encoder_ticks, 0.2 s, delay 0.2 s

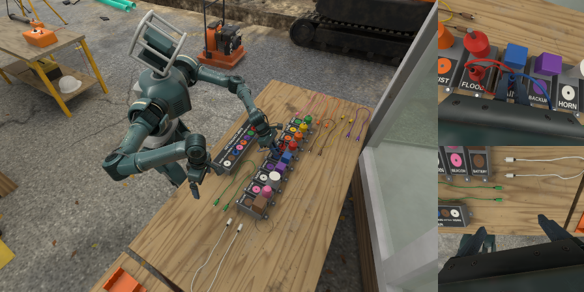R joints 132 75 -111 96 -78 108 -159, 399 -442 235, 0 0 -100, 0 -100 0, 110. L joints 83 -1 -85 60 53 -67 52, 641 -75 81, 57 -13 -81, -24 -97 -2, 13. Torso joints 370. Base. Camera 644 -887 988, -24 63 -74, 95 31 -4
3550,2904,782,3139,1165,3281,236,110,2992,2035,1080,2727,2656,1280,2635,13,370,0,0,2048

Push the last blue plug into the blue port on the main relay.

3548,2901,781,3134,1166,3279,234,110,2975,2033,1074,2717,2643,1298,2637,0,370,0,0,2048
